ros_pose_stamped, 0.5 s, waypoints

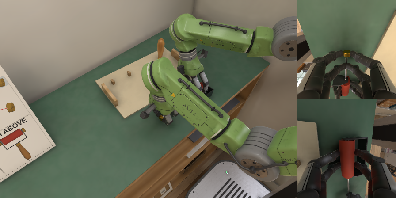R 408 40 25, -37 -1 -93, -93 3 37, 31, tips 18 -21 145, 18 26 147, -18 26 147, -18 -21 145. L 405 198 28, 3 -21 -98, 100 -1 3, 14, tips 18 15 146, 18 -14 146, -18 -5 145, -18 6 145. Base. Camera 118 552 712, 44 -41 -80, -67 -74 1
right_pose: {position: {x: 0.4083, y: 0.0397, z: 0.0252}, orientation: {x: 0.686, y: -0.703, z: -0.128, w: 0.138}}
right_gripper: {position: 0.0312}
right_thumb: {thumb_x: 0.0185, thumb_y: -0.0214, thumb_z: 0.1454}
right_index: {index_x: 0.0184, index_y: 0.0258, index_z: 0.1469}
right_middle: {middle_x: -0.0184, middle_y: 0.0263, middle_z: 0.1466}
right_ring: {ring_x: -0.0184, ring_y: -0.0209, ring_z: 0.1452}
left_pose: {position: {x: 0.4052, y: 0.1981, z: 0.0282}, orientation: {x: 0.706, y: 0.700, z: -0.065, w: 0.087}}
left_gripper: {position: 0.0137}
left_thumb: {thumb_x: 0.0183, thumb_y: 0.0154, thumb_z: 0.1457}
left_index: {index_x: 0.0184, index_y: -0.0143, index_z: 0.1458}
left_middle: {middle_x: -0.0184, middle_y: -0.0050, middle_z: 0.1447}
left_ring: {ring_x: -0.0184, ring_y: 0.0056, ring_z: 0.1451}
base: {forward: 0.0000, left: 0.0000, turn_left: 0.000}

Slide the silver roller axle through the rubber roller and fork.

right_pose: {position: {x: 0.4086, y: 0.0397, z: 0.0254}, orientation: {x: 0.686, y: -0.703, z: -0.128, w: 0.137}}
right_gripper: {position: 0.0160}
right_thumb: {thumb_x: 0.0185, thumb_y: -0.0038, thumb_z: 0.1390}
right_index: {index_x: 0.0164, index_y: -0.0031, index_z: 0.1360}
right_middle: {middle_x: -0.0204, middle_y: -0.0037, middle_z: 0.1346}
right_ring: {ring_x: -0.0204, ring_y: 0.0061, ring_z: 0.1342}
left_pose: {position: {x: 0.4050, y: 0.1854, z: 0.0284}, orientation: {x: 0.708, y: 0.697, z: -0.068, w: 0.090}}
left_gripper: {position: 0.0000}
left_thumb: {thumb_x: 0.0183, thumb_y: 0.0025, thumb_z: 0.1399}
left_index: {index_x: 0.0184, index_y: 0.0047, index_z: 0.1368}
left_middle: {middle_x: -0.0184, middle_y: 0.0102, middle_z: 0.1367}
left_ring: {ring_x: -0.0184, ring_y: -0.0098, ring_z: 0.1370}
base: {forward: 0.0000, left: 0.0001, turn_left: 0.000}
